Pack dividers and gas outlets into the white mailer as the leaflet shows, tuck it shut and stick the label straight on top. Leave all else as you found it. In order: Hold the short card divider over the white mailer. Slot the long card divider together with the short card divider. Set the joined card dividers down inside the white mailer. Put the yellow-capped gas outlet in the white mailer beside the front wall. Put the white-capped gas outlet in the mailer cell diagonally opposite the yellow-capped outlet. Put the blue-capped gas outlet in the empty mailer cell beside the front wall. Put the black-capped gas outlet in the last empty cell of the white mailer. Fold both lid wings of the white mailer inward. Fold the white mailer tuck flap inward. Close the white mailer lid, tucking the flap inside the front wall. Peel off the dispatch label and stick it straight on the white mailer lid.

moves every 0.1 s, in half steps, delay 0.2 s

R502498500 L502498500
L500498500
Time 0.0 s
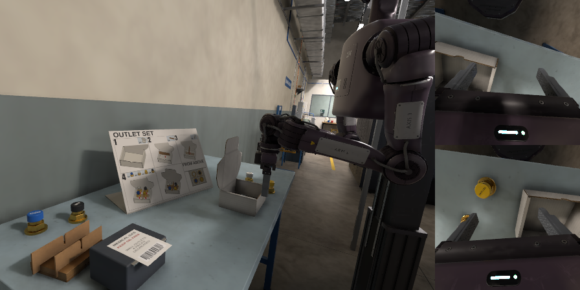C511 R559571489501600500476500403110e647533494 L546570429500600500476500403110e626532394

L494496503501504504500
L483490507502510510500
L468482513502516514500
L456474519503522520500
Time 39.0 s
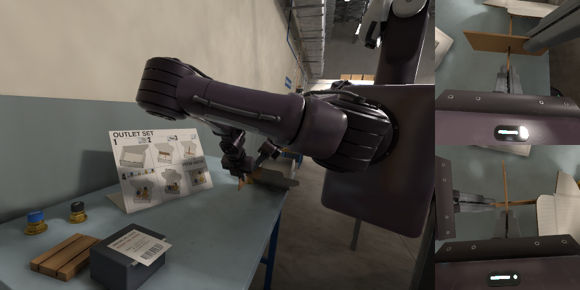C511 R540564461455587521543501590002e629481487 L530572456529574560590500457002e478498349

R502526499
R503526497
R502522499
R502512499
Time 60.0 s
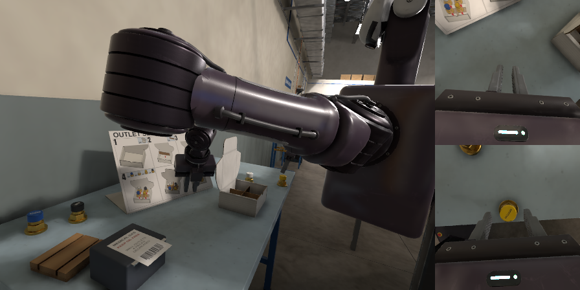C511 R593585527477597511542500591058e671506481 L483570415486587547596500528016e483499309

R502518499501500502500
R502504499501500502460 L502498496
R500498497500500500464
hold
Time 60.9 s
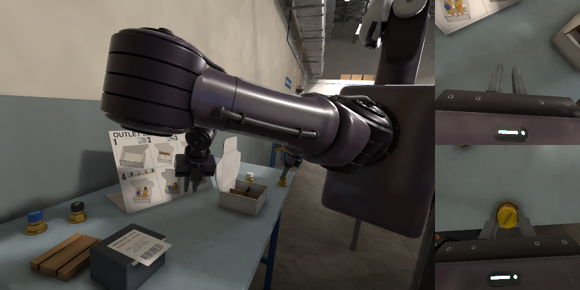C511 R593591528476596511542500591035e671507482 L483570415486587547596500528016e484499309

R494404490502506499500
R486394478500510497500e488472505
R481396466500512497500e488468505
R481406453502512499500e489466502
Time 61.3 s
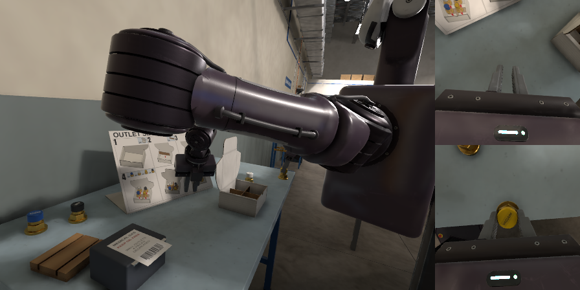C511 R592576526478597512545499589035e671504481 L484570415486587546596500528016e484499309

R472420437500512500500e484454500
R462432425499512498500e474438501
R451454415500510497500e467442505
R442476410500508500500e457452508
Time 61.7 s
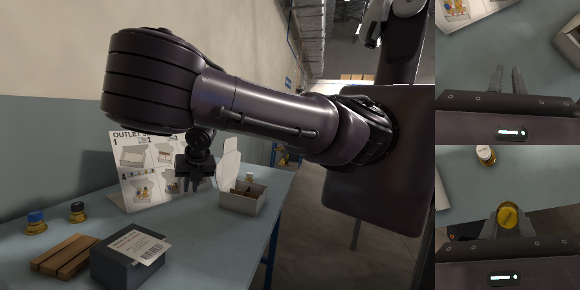C511 R586557515479597514553499584035e668494481 L484570415486588546596500528016e484499309

R435494411500506500500e446446507
R432506414500506500500e436446508
R432516414500508500500e423454508
R430522415500508503500e414462508
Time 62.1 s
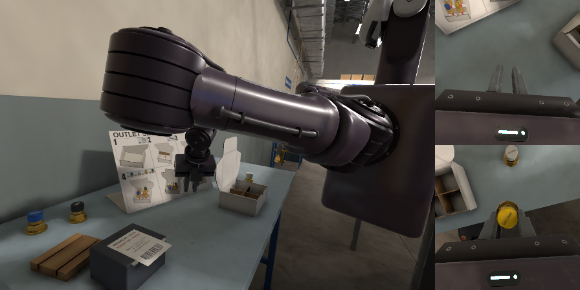C511 R573553496481597516559498581035e657483483 L483570415486587546596500528016e483499309

R430530421500508503500
R429538426500510503500
R434550432500514503500
R442560442500516503500
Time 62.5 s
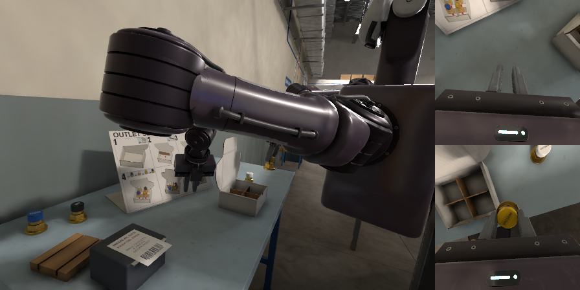C511 R557560479482597517564498577035e636476484 L483570415486587547596500528016e484499309

R463544463500510503500
R488514486500504503500
hold
hold
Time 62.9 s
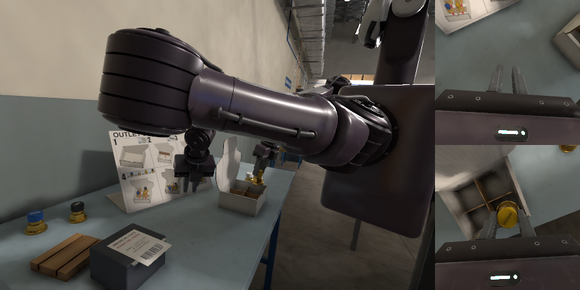C511 R546571468482597519571499571035e622478484 L483570415487587547596500528016e484499309

hold
hold
hold
R501500502
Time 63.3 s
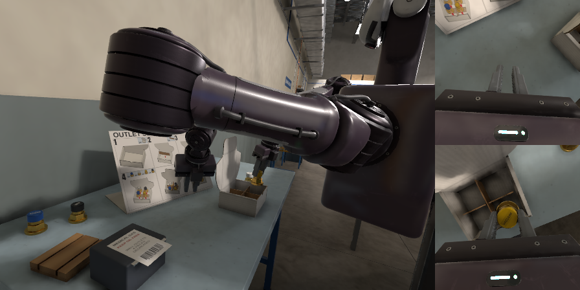C511 R546570469482597519571500570035e622478484 L483570415486587547596500528016e484499309

hold
hold
hold
R502530499e486510502
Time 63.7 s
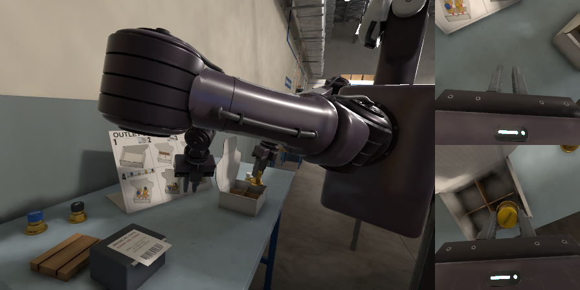C511 R546571469482597519571500571035e622478485 L483570415486587547596500528016e484499309

R500564500e474524506
R500576500e471536509
R502570499e474536509
R504550499e481526506
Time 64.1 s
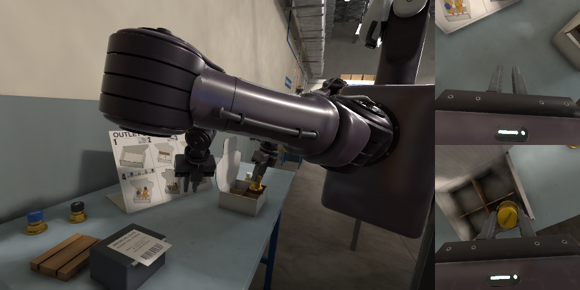C511 R546580469482597519571500570035e618483486 L483570414486587547596500528016e484499309

R504528499501500502510 L504498499
R504510499501500502507
hold
hold
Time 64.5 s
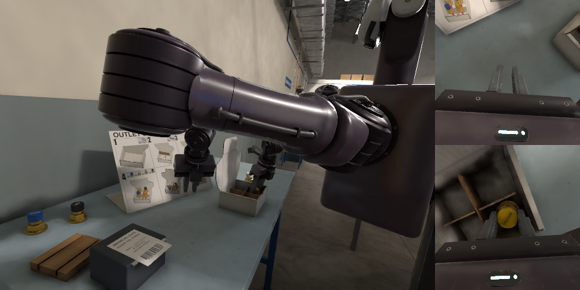C511 R546590469481596519571500570035e615487487 L483570415486587547596500528016e484499309

hold
hold
hold
hold
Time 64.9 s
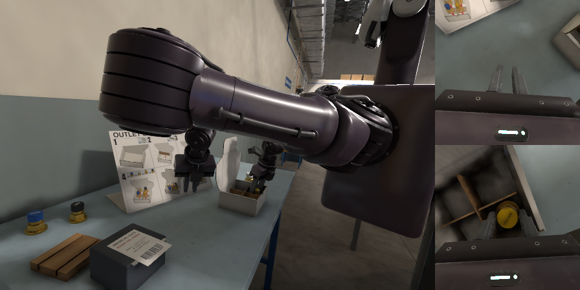C511 R546590469481596519571500570042e615487487 L483570415486587547596500528016e484499309

hold
hold
R504500499
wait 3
R502460499
R503422503500500500516
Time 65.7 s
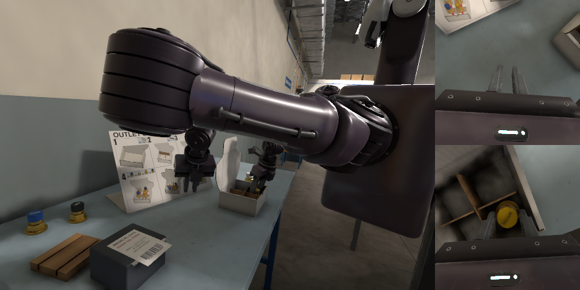C511 R546590469481596519571500570042e615487487 L483570415486587547596500528016e484499309

R504410523502496506500
R504416544505490512500
R503436571506486513500e578490502
R502458595507484515500e579506503
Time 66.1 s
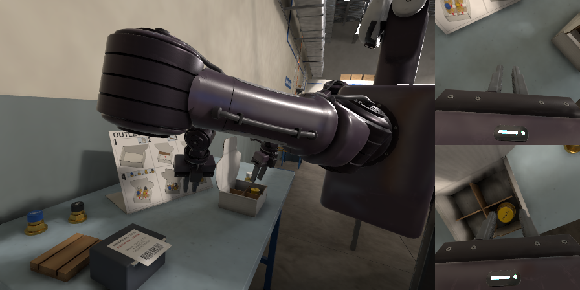C511 R546573474476595520568502573042e627480486 L483570414486587547596500528016e484499309

R503480605507484515500e570522506
R506496605509486513500e560540509
R509502606509488513500e553550510
R510506604508488512500e545546506
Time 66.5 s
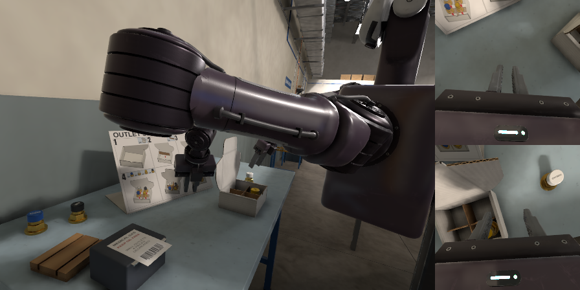C511 R547567496464591522559504581058e643485487 L483570415486587547596500528016e484499309

R510514604510486512500e538548504
R508524598512484514500
R505550580512484514500
R503570556513486512500
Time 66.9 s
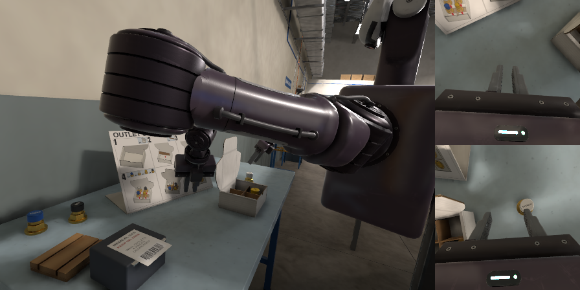C511 R548571520454585524549503587058e652495488 L483570415486587547596500528016e484499309

R502550527509492508500
R500514506
hold
hold
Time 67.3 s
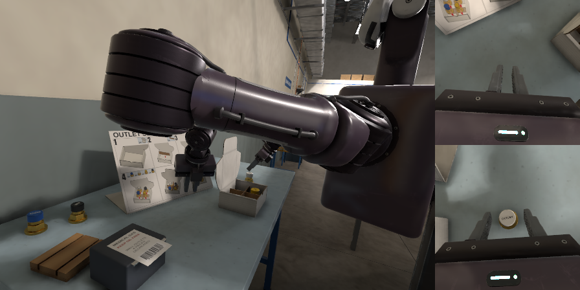C511 R549581528447581525543500590058e654500489 L483570415486587546596500528016e484499309

hold
hold
R499498496
R498498494
R499498496
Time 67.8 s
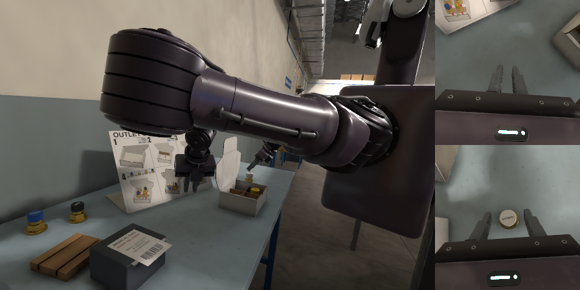C511 R549581528447581525544500590058e654500489 L483570415486587547596500528016e484499309

hold
hold
R503522500500498500500
R501546502500498500460
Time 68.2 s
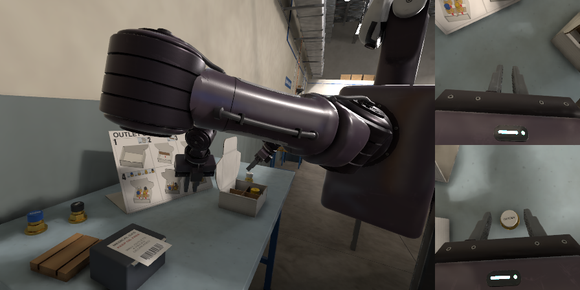C511 R548581527447581525544500590058e654500489 L483570415486587547596500528016e484499309

R503546500500498500460
R502532499500500500460
R502516499
R502504499501500502460
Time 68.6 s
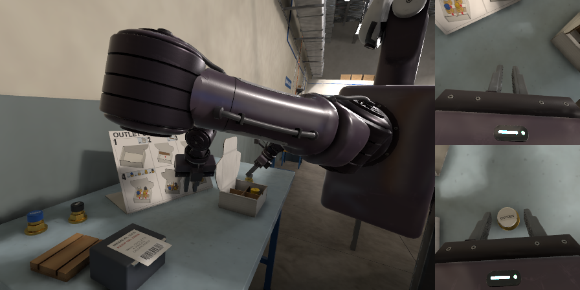C511 R548590528447581525543500590053e651503490 L483570415486587546596500528016e484499309

R500498497501500502461
hold
hold
hold
hold
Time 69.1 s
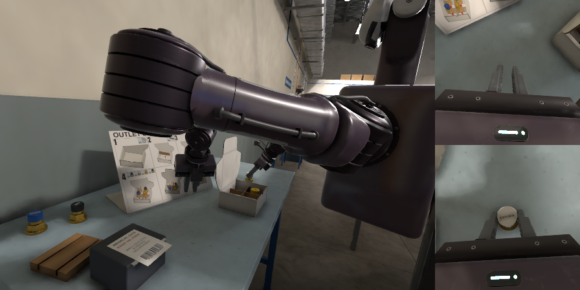C511 R548591528447581525543500590035e651504490 L483570415486587547596500528016e484499309

R503466497
R505430496
R510402497500498503500
R522392495498496501500 L502498496500500500500
R523388490498494501500
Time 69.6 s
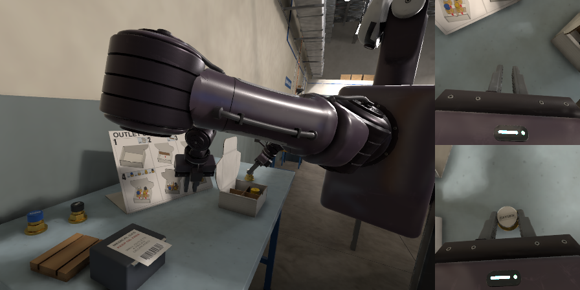C511 R549582528447581524542500591035e656501488 L483570415486588546596500528016e484499309

R520390486500494503500
R514392480500494503500
R509392471498494504500e512476490
R501398455498494504500e505470490
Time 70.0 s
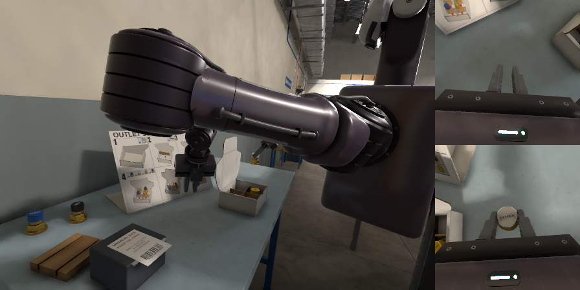C511 R554558525445581521539502592035e663498485 L483570415486588546596500528016e484499309

R491408437500494503500e498472494
R481428419
R475448406498496501500
R474468399
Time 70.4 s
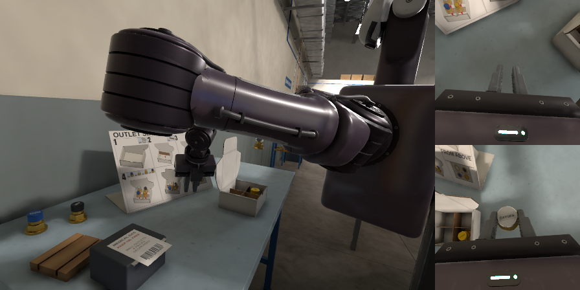C511 R553538514442579518534504594035e664492483 L484570415486588546596500528016e483499309

R474482396
R474494393
R474502393e463468503
R471510398e453464503
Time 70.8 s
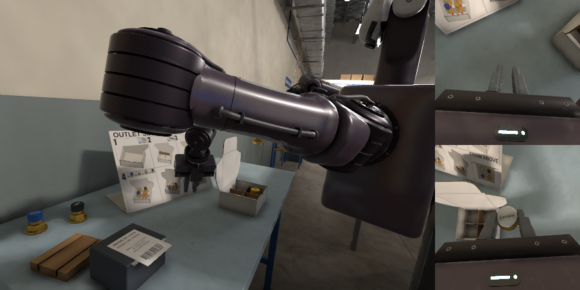C511 R547533492442580517533504594035e659488484 L483570415487588546596500528016e483499309

R467516400500502500500e439460505
R462524403e416458501
R457532410502504499500e404458498
R455550426502506499500e391470496
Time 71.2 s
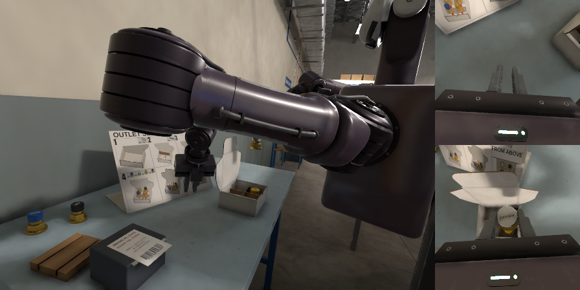C511 R539536470442580517534504594035e646479484 L483570415486588546596500528016e483499310

R455566444503506497500e387486494
R457580471503506497500e400506496
R462590496502506499500e418524499
R469596513502508499500
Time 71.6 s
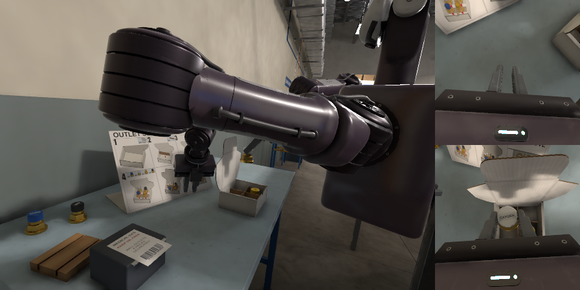C511 R528549455445580521538502593035e621475483 L483570415486588546596500528016e483499310

R475590524502508499500
R489554518
R501514510
R505496503
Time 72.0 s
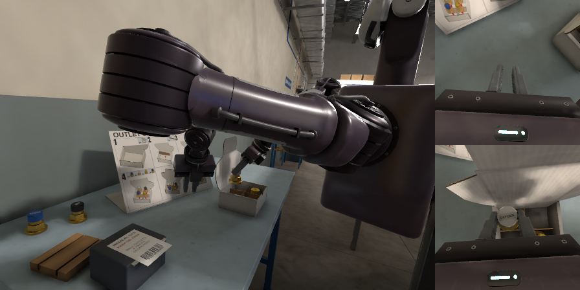C511 R521570457447581525543500590035e610483484 L483570415487588546596500528016e483499309

hold
hold
hold
R503498503
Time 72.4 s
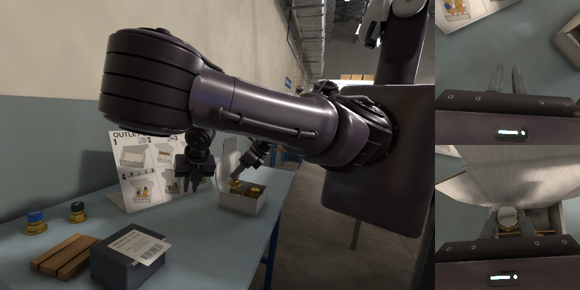C511 R521570458447581525543500590035e610483484 L483570414486587547596500528016e484499309

R504496505
R505496503
hold
hold
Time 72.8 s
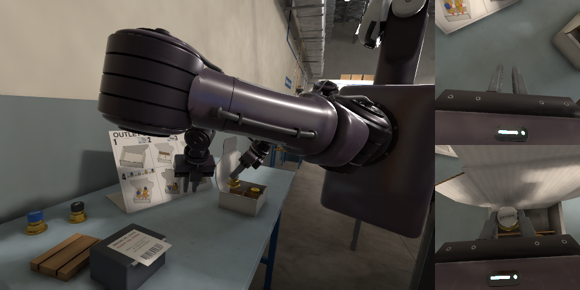C511 R521570458447581525543500590035e611483484 L483570415487588546596500528016e483499309

hold
R503532497
R502566496
R502578496e471540503
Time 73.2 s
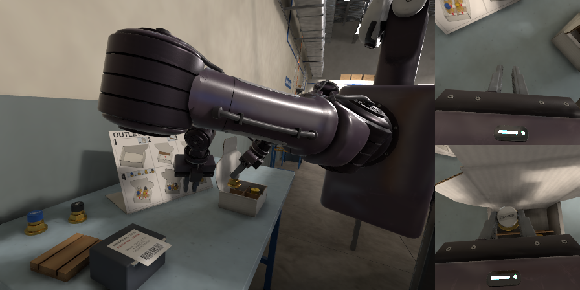C511 R521573458447581525543500590035e610485484 L483570414487588546596500528016e483499309

R503572497
R504550499
R506528498500500500510
R504510499500500500507
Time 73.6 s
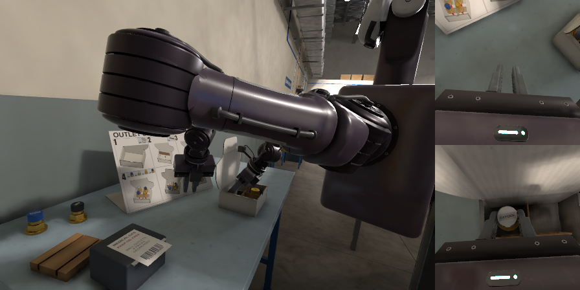C511 R521589458447581525543500590035e605493485 L483570415487588546596500528016e483499309

hold
hold
hold
hold
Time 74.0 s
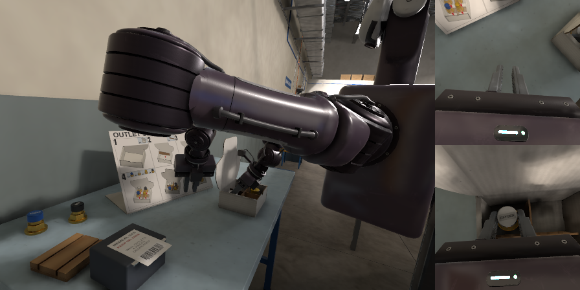C511 R521590458447581525543500590045e604494485 L483570415487588546596500528016e483499309

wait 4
R503500497
hold
R504498499
hold
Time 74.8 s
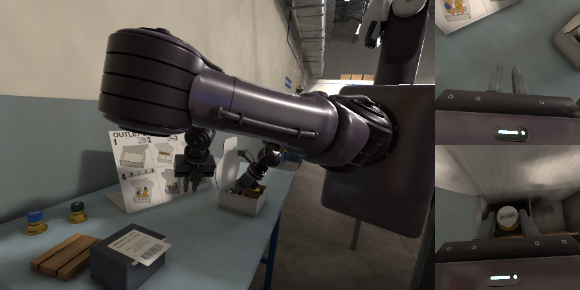C511 R521590458447581525543500590042e604494485 L483570415487588546596500528016e483499309

hold
R503462500 L455490499501486502540
R504426502 L404482498504470505540
R514414517502498499500 L387482494505464506540
R527418535500494497500e568458505 L387482491505462506540
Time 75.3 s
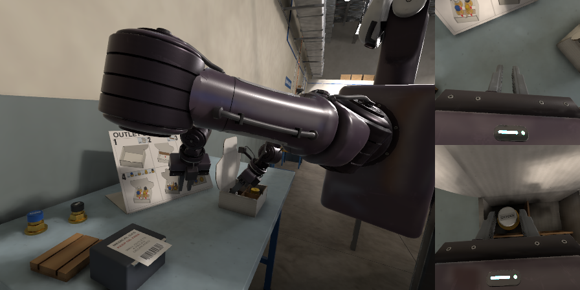C511 R521582458447581525543500590042e607490485 L472568415480587546592501538016e484499309

R541430554499492496500e590468510 L389480490505458509531
R551442569499494496500e601486511 L389480487506454510500
R556458578500496497500e603504509 L388484486509452511500e493490522
R556472581500496497500e599516505 L385486483512452511500e492492525
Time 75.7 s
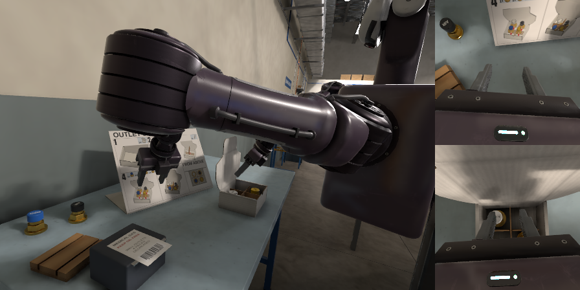C511 R529566469448582523539499592042e627483487 L447565412462583540576503565058e483499311

R556484584500496497500e592522500 L385490480512456514500e492496525
R557492585500496497500e584530497 L388496477512462514500
R558498587e576532493 L391502475509474511500
R558502587499498498500e565530489 L394510472505484506500
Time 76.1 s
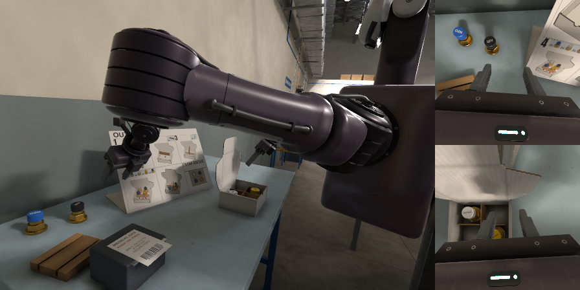C511 R542562488449584521535498594042e649488487 L421563408443576531550502587058e481498315

R557504585499496498500e555536490 L397514469504494505500
R558504587499496496500e543538492 L398520466503498503500
R558506587498496494500 L400528467503500503500
R559512584498494494500 L406536470
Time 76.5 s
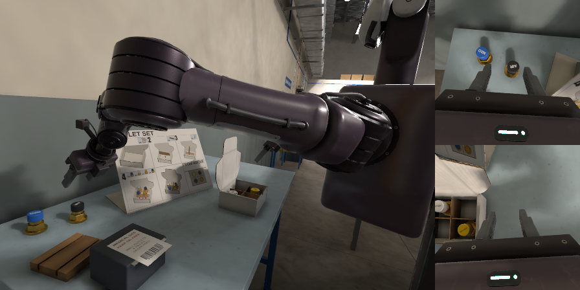C511 R554563507450585519533499594042e663496485 L397567402439574529543500590058e480499319

R558524577498494494500 L417554474502500506500
R554534567495496494500 L433566481502500506500
R534522540 L463544487501500504500
R513506512
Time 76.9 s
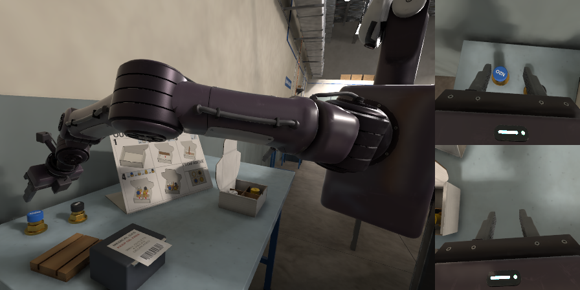C511 R567569525453587514529500596042e667500483 L378579396437572530543500590058e477506329

hold
hold
hold
hold
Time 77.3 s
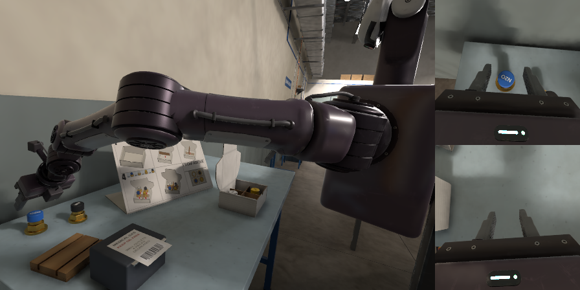C511 R568570526454588514529500596042e667500483 L377580395436571530543500590058e477507329

R498500501 L503502503
R499500498
L503498500
hold
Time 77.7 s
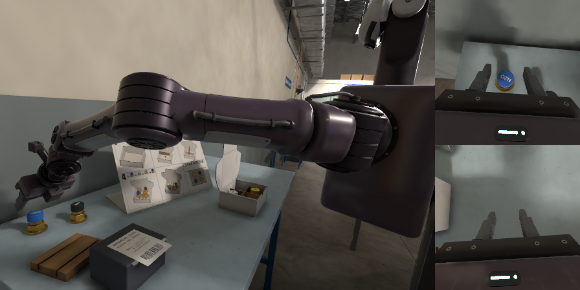C511 R568570527454588514529500596042e667500483 L376581396436571530543501590058e477507330

R502498499
hold
L505512496
L508534491503500500500
L509544489503500500460
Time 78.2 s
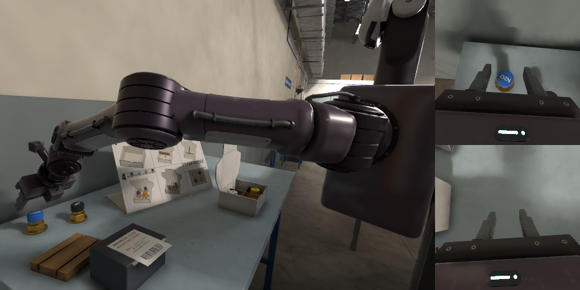C511 R568570527454588514529500596042e667500483 L377581396436571530543501590058e477507330

L508538493500500500460
L504524499500500500460
L503510500500500500460
L502500499500500500461
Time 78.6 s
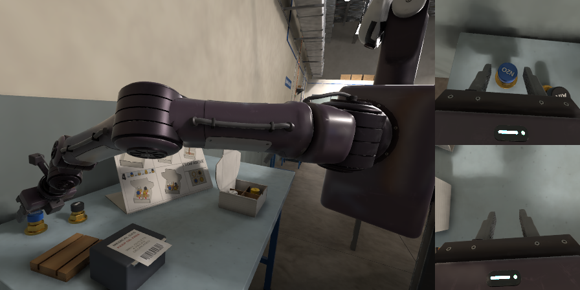C511 R568570527454588514529500596042e667500483 L378590395436571531543500590046e477511330

hold
hold
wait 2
L504466499
L509434498
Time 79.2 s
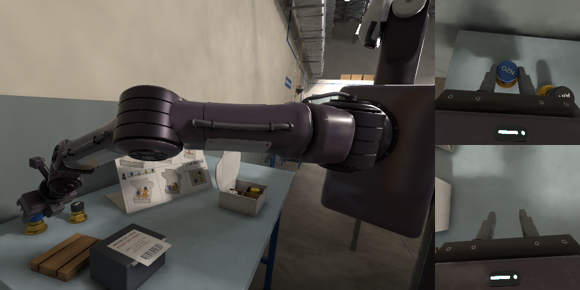C511 R568570527454588514529500596042e667500483 L378590395436571531543500590035e477511330

L528410499503506500500
L554406496503512497500e513460444
L568406500503514497500e517462443
L575414507503514497500e518478448
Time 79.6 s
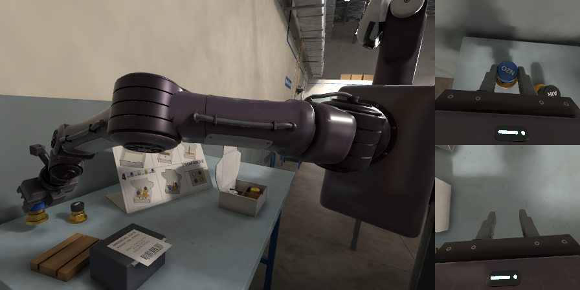C511 R567570527454588514529500596042e667500483 L382577394438571533546499589035e479504320

L580422513503514497500e518490453
L582426519502514496500e519492460
L586432524502514496500e513494473
L590438528503514497500e510492481
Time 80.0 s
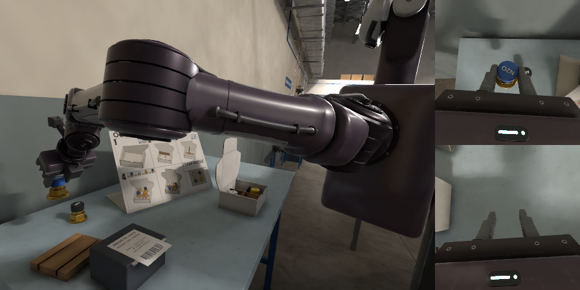C511 R568570527454588514529500596042e667500483 L399560396444572540555496584035e484501308

L594444533503512497500
L596450536503512497500
L596458539503512497500
L597464543503512497500
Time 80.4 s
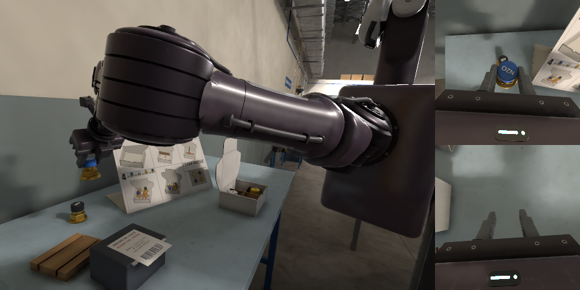C511 R568570527454588514529500596042e667500483 L418548402450573546563494578035e487500303

L597468546502512499500
L598472547502510499500e494474521
L601474548502510499500
L601476545502510499500
